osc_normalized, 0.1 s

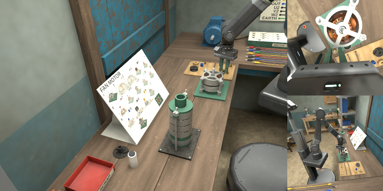R 381 113 122, 0 0 -100, 100 3 0, 21. Base. Camera -145 1156 726, 63 -54 -56, -69 -72 -9

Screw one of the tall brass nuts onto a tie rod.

[0.000, 0.004, 0.005, -0.001, 0.001, 0.337, 0.62, 0.000, 0.000, 0.000]
